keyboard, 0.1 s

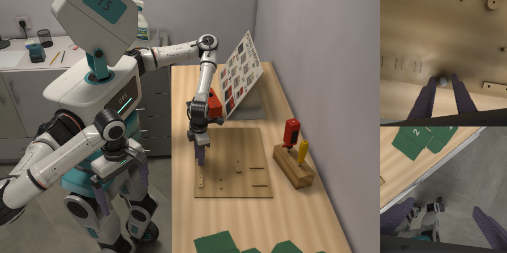R -201 793 653, 0 100 0, -69 0 -72, 128. L 12 1073 1073, 0 100 0, 29 0 -96, 34. Base. Camera 1094, -2 64 77, 100 3 0

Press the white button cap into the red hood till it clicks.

L> x25
